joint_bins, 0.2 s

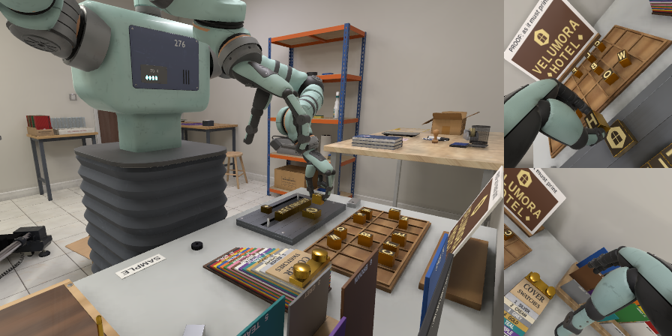R joints 100 52 -97 119 -147 82 -104, 467 -86 250, 0 0 -100, 100 0 0, 81, tips 13 -10 103, 18 89 104, 3 90 105. L joints 47 64 -75 125 46 -82 109, 393 208 77, -6 1 -100, -100 0 6, 11, tips 13 -23 104, 12 -56 105, 6 -37 54. Torso joints 321. Base. Camera 713 -421 303, -64 74 -22, 76 65 0

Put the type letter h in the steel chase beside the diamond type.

128 128 128 128 128 128 128 255 128 128 128 128 128 128 128 128 128 114 126 125 153 124 101 150 0 128 128 128 128 128 128 128 128 127 128 128 128 128
